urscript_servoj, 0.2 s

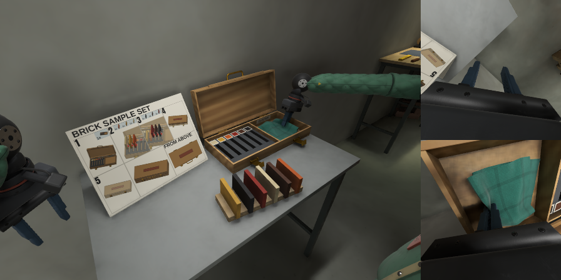R joints 102 73 -101 107 -72 76 -140, 714 -427 36, 5 34 -94, 12 93 34, 3. L joints 89 75 -64 107 97 -114 62, 651 531 214, 0 0 -100, -46 89 0, 48. Torso joints 456. Camera 242 434 577, 65 -52 -56, -65 -76 -5
servoj([1.7857, 1.2682, -1.7696, 1.8734, -1.2503, 1.3225, -2.4486]) # right
rq_move(248) # right
servoj([1.5482, 1.3013, -1.1086, 1.8700, 1.6997, -1.9874, 1.0744]) # left
rq_move(144) # left
set_torso([0.456])

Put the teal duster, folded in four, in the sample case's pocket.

servoj([1.7846, 1.2674, -1.7693, 1.8716, -1.2503, 1.3235, -2.4495]) # right
rq_move(213) # right
